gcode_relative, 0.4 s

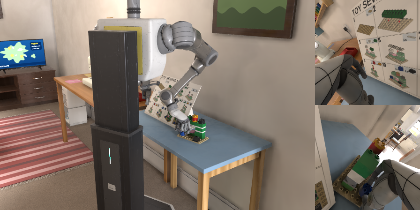R 266 -167 23, -1 0 -100, -20 -98 0, 13, tips 16 30 122, 18 71 123, 7 48 67, -12 47 60. L 412 159 112, 0 0 -100, -87 -50 0, 29, tips 15 -19 122, 17 -81 123, 7 -47 80, -11 -44 71. Base. Camera -1109 -825 687, 82 49 -31, 51 -86 -1

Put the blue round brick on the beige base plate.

T1 G91 G1 X-0.1 Y0.0 Z-2.1 A0.0 B0.0 C0.0 S0.3
T2 G91 G1 X0.0 Y0.0 Z0.0 A0.0 B0.0 C0.0 S28.2
